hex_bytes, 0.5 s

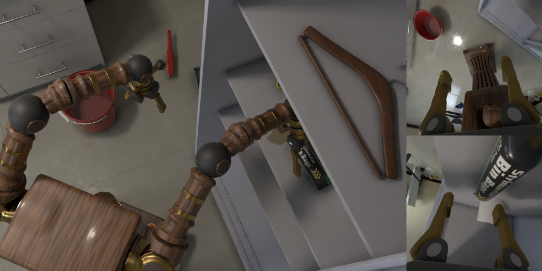R 380 1307 386, 34 72 -61, 88 0 48, 81. L -128 1264 571, 0 100 0, 93 0 -37, 100. Camera 2291, 4 94 34, 100 -4 0

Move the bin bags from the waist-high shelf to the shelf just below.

9678BB71075E8BE8072FC800800800800800800000
